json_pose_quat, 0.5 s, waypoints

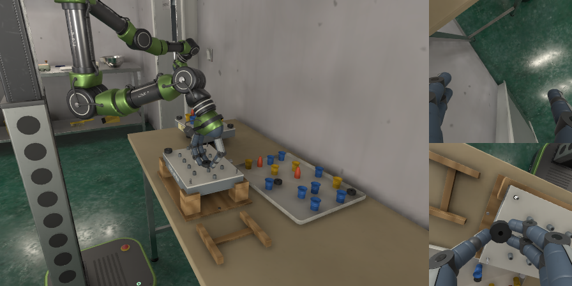R 326 -499 167, -1 3 -100, -38 92 4, 19, tips 0 -20 145, 12 19 146, -12 14 146. L 647 449 194, 0 0 -100, -77 64 1, 126, tips 0 75 145, 12 -74 147, -12 -74 147. Base. Camera -23 -1156 535, 45 80 -38, 87 -49 1
{"right": {"position": [0.326, -0.499, 0.167], "rotation": [0.002, 0.196, -0.980, -0.018], "gripper": 0.019, "thumb": [0.000, -0.020, 0.145], "index": [0.012, 0.019, 0.146], "middle": [-0.012, 0.014, 0.146]}, "left": {"position": [0.647, 0.449, 0.194], "rotation": [0.000, 0.423, -0.906, -0.003], "gripper": 0.126, "thumb": [0.000, 0.075, 0.145], "index": [0.012, -0.074, 0.147], "middle": [-0.012, -0.074, 0.147]}, "base": [0.000, 0.000, 0.000]}

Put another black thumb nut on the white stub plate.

{"right": {"position": [0.280, -0.480, 0.169], "rotation": [0.006, 0.216, -0.976, -0.020], "gripper": 0.004, "thumb": [0.000, -0.010, 0.141], "index": [0.012, 0.009, 0.144], "middle": [-0.012, 0.006, 0.143]}, "left": {"position": [0.647, 0.449, 0.193]}}
